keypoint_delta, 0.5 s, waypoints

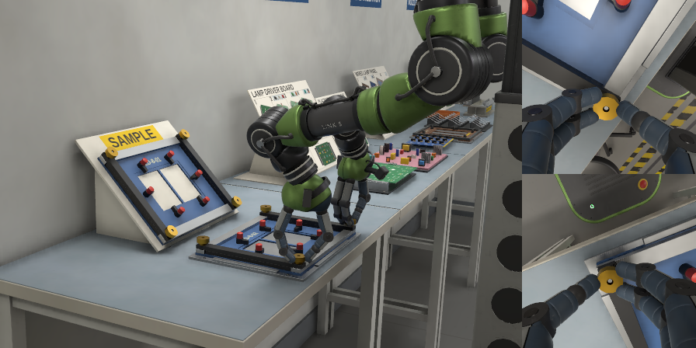R 208 429 1491, -4 100 -4, -68 -6 -73, 14, tips 0 -17 145, 12 15 146, -12 13 147. L 84 430 1242, -6 100 1, 100 6 -3, 14, tips 0 16 144, 12 -15 146, -12 -16 146. Base. Camera 468, 1 22 98, 100 -3 0

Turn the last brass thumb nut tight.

R501499490492500483501501549t500519491i500487495m500486495 L494499493483500494540502531t500483493i500514494m500514494 B500500500
